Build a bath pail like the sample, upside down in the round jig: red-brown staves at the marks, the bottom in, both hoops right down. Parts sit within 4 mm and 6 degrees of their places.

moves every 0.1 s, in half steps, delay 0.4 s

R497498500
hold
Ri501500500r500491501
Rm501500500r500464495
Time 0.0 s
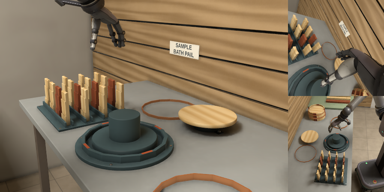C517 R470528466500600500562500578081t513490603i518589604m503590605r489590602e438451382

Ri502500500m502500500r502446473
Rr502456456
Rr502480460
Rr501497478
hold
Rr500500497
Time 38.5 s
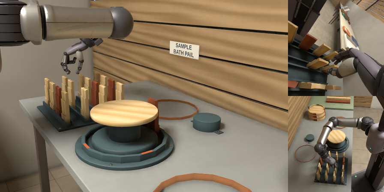C517 R429559525494600499403494479020t513523604i520556606m505555605r492534555e476512466

R484540510500474500500
R493534502
R497522500
R498510499
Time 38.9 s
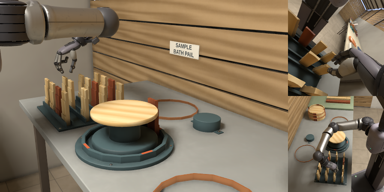C517 R422561532494600497412493453020t513523604i520556606m505555605r492534555e464513478

hold
hold
hold
hold
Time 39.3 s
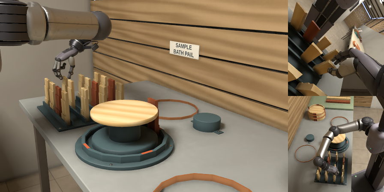C517 R421567532494600496416493446020t513523604i520556606m505555605r492534555e462515480

hold
R498498496
hold
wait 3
R497504500t500505500i500493499m500495500e498510499
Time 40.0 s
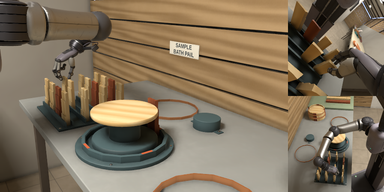C517 R421567532494600496416493446020t513523604i520556606m505555605r492534555e462515480

R496508499500502500500
Ri500494500m500495500
Rt499504500i500496500m500495500
Rt499504500i500496500m500495500
Rt500504500i500494500m500495500
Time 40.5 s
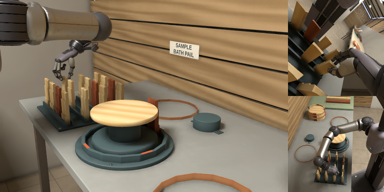C517 R421568532494600496416493446013t513526604i520551605m505552605r492534555e462516479

Rt500499500m500499500
Rt501504499i499499499m500499499
Rt501510497i499498498m500497498r500500498
Rt501514495i499497497m500496497
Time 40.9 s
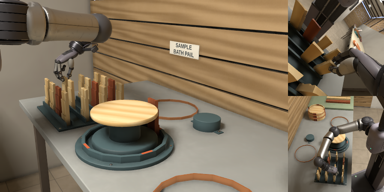C517 R420568532494600496416493447006t512529605i520547606m505547606r492534555e462517479

Rt501512496i499495498m500495498r500500497
Ri499494498
Rm499494498r500500498
R498496499r500500498
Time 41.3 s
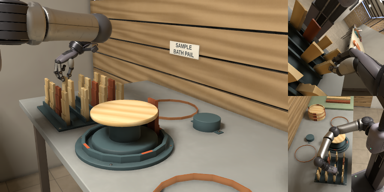C517 R420568532494600496416493447004t513530604i520547605m505547605r492534554e462517479

R498484499
R498470499r500500498
R498448499500510500500
R498430499500520500500r500500498
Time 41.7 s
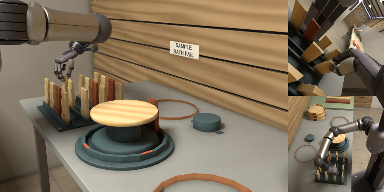C517 R420568532494600496416493447004t513530604i520547605m505546605r492534552e462517479

R498416499500532500500
R497414497500540500500e534466471
R497414497500546500500r500501499
R500416497500548500500
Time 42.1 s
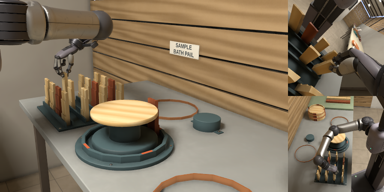C517 R420561532494600497413493451004t513530604i520547605m505546605r492534549e464513478

R510420490500548500500
R522430482500548500500
R541452468500548500500i498493498r500501499
R555474460500548500500
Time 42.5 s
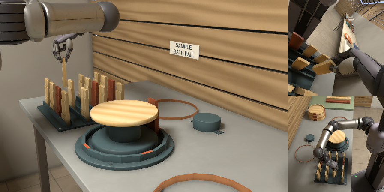C517 R421546532493600498403493475004t513530604i520547605m505546605r492535548e470506472

R563490453499546502500e552500406
R566496453499546502500e546508404
R566498453500546500500
R566498453500548500500
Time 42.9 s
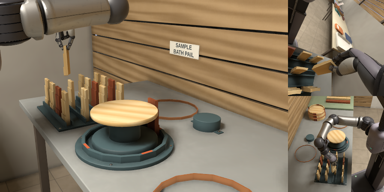C517 R427537528494600501400493504003t513530604i520546606m505546605r492536547e479501461

R567500451500548500500
R567500451498548499500
R566498453498546499500
R566498453498546499500
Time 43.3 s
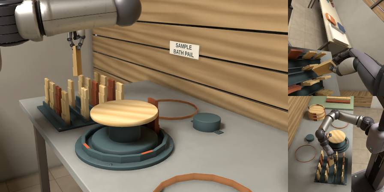C517 R439536520493600502406493532003t513530604i520546606m505546605r492536547e486502444

R566498453500546500500
R566498453500548500500
R566500453500548500500
R566498453500548500500
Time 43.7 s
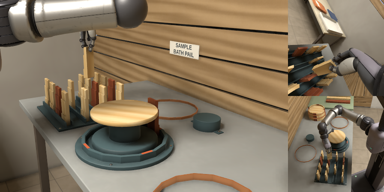C517 R451536511494600504419493558003t513530604i520546606m505546605r492536547e489502426

R566500453500546500500
R566498453498546499500
R567500454498546499500
R567498454498548499500
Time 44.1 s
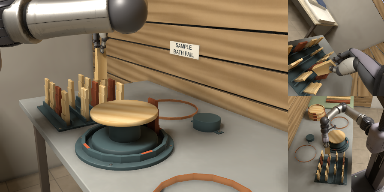C517 R464536503495600506439493579003t513530604i520546606m505546605r492536547e488504411

R567498454500548500500t500511496
R566498453500548500500
R566500453500548500500
R566502453500548497500
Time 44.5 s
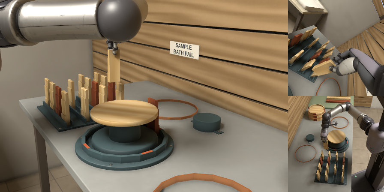C517 R476536495497600506464493593003t513530604i520546606m505546605r492536547e484507399

R566506453498548499500
R563514453498546499500e474508456
R557526454500546500500
R550538453500546500500
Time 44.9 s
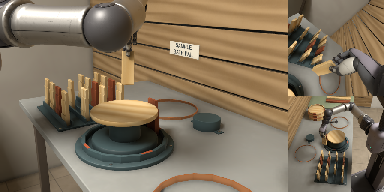C517 R488537486499600507493493599004t512530604i520546606m505546605r492536547e480511389

R537550458501548498500
R526562462498548499500
R512572469498548499500
R504574475500544500500
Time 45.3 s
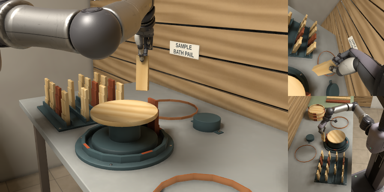C517 R499541478501600507521493598004t512530604i520546606m505546605r492536547e475512382

R497570482500534500500
R493560487500522500500
R492542491
R495522496
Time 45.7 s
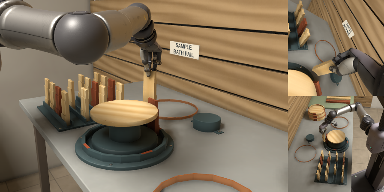C517 R503553472503600506548493587004t512530604i520546606m505546605r492536547e470513377

R497508500500502500500
hold
hold
hold
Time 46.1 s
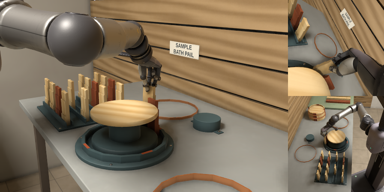C517 R502561470504600506556493582004t512530604i520546606m505546605r492536547e469514375

hold
hold
hold
R499498504
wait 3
R489500504497496500500
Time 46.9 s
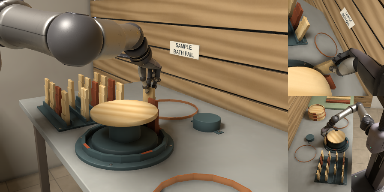C517 R502562470504600506557493582004t512530604i520546606m505546605r492536547e469514375

R482500506496492502500
R478500498496492502500
R480502489
R485502483499500502500
R491502485499502502500t501510497i499493497
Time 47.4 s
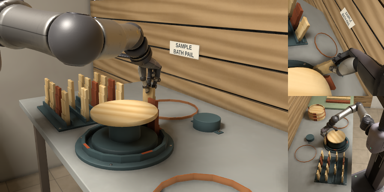C517 R501562470503600505556494583004t512530604i520546606m505546605r492536547e470513376

R496502492
R500502497500504500500
hold
hold
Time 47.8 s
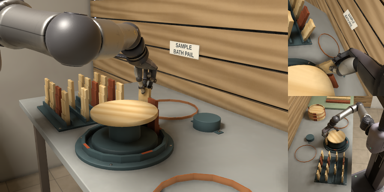C517 R498562468502600504554496584004t512530604i520546606m505546605r492536547e468514374

hold
R497500500497500500500
hold
R499502502
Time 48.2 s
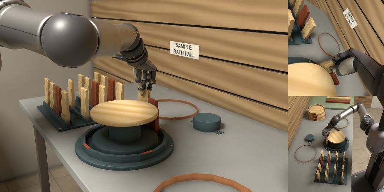C517 R498562467502600504556496583004t512529604i520545605m505546605r492536547e467514374

R499504502
R499510502500502500500
R500514500
R500512497503504497500
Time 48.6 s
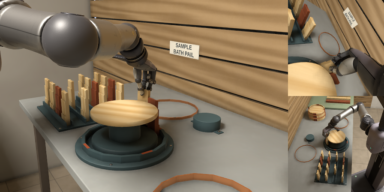C517 R498563467502600502556497583004t512529604i520545605m505546605r492536547e467514374

R499508494505504497500
R497502495505504497500
hold
hold
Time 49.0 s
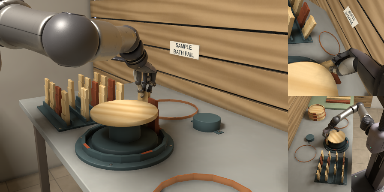C517 R499565467502600503557497582004t512529604i520545605m505546605r492536547e467514374

hold
R499508502498500499500t501509497i499496498m500497498
R499514502497500497500t500503499i500499499m500499499
R497514503t500499500i500501500m500501500
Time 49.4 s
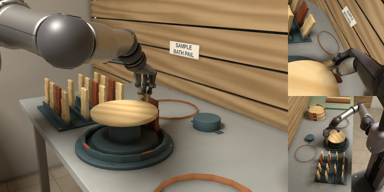C517 R498565466504600505558494581004t512529604i520545605m505546605r492536547e466514372

Rt500498500i500502500m500502500
R499502502t500497500i500503500m500503500
R499496502t500495500i500504500m500504500
R499480502500494500500t501492500i500508500m500507500r500499504
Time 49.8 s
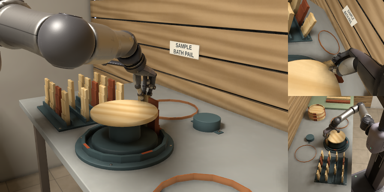C517 R498567466505600504558494581005t512528604i520546605m505547605r492536547e466514373

R496462502500486500500t501492500
R487454507501472498500t501497500r500499504
R473460514500462500500t500501500r500499504
R460474522500456500500r500499504
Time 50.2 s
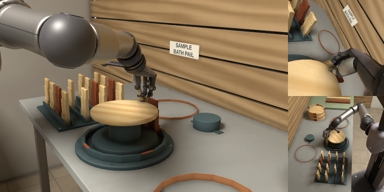C517 R498566466505600504557494582014t512525604i520551605m505552605r492536548e466514373

R453488527500454500500t500502500
R449496528500452500500m501500500r500500502
R446498529500452500500
R446498529500452500500
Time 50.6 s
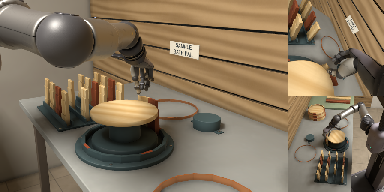C517 R495560468504600505540494592021t512522604i520555605m505555605r492534553e466513372

R446498529502454501500
R448500527502454501500
R448500527500454500500
R446500529500452500500
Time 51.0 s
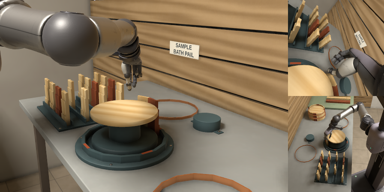C517 R486559473503600506512494599020t513523604i520556605m506555605r492534555e468513375

R446500529499452502500
R448500530499452502500
R449498528500454500500
R449498528502454501500
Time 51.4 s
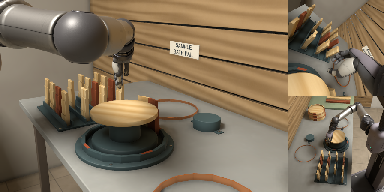C517 R476559477501600507483494598020t513523604i520556605m506555605r492534555e472513379

R446498529502454501500
R445500527500452500500
R446500529500452500500
R446500529500454500500
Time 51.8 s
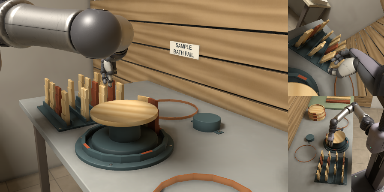C517 R467559482499600506456494590020t513523604i520556605m506555605r492534555e478512386

R446498529499454502500
R448498527499454502500
R448498527500454500500
R446500529500454500500
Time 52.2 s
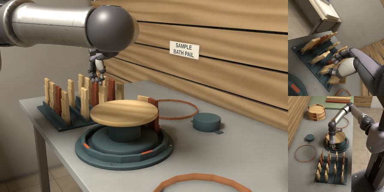C517 R458559487497600506432493573020t513523604i520556605m506555605r492534555e483510396

R446500529500454500500
R446500529500452500500e513496582
R446500529500452500500e510502580
R445500527500454500500e504502585
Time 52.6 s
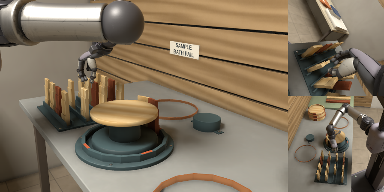C517 R449559492495600504415494552020t513523604i520556605m506555605r492534555e488508409

R445498527499454502500
R445498527499454502500
R448498527500454500500
R448498527500452500500
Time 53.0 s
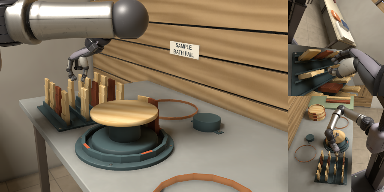C517 R440559497494600502403494525020t513523604i520556605m506555605r492534555e489507424

R448498527500452500500
R445500527500454500500
R445500527500454500500
R445502527500454500500
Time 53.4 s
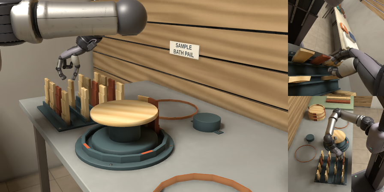C517 R431559501493600500400493496020t513523604i520556605m506555605r492534555e488507439

R448506527500454500500
R458520520500458500500
R470534515500462500500
R484540507500474500500
